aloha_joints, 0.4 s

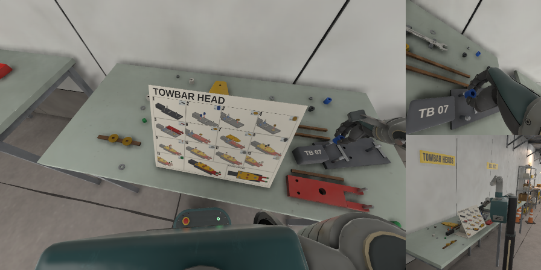R joints 80 116 -92 123 -121 52 -130, 339 -505 97, -1 -1 -100, 86 -51 -1, 14, tips 15 31 124, 24 59 125, 6 61 125, -10 43 56, -22 42 51. Torso joints 686. Base. Head -3 59. Camera 118 -10 542, 51 -3 -86, -6 -100 0
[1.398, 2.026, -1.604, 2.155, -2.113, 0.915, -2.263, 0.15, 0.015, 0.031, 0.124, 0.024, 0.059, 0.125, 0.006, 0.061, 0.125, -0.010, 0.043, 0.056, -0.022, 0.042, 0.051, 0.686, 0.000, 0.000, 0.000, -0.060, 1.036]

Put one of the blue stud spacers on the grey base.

[1.399, 2.009, -1.619, 2.151, -2.160, 0.902, -2.228, 0.00, 0.016, 0.051, 0.117, 0.022, 0.049, 0.121, 0.006, 0.051, 0.120, -0.011, 0.042, 0.056, -0.022, 0.042, 0.051, 0.686, 0.000, 0.000, 0.000, -0.060, 1.036]
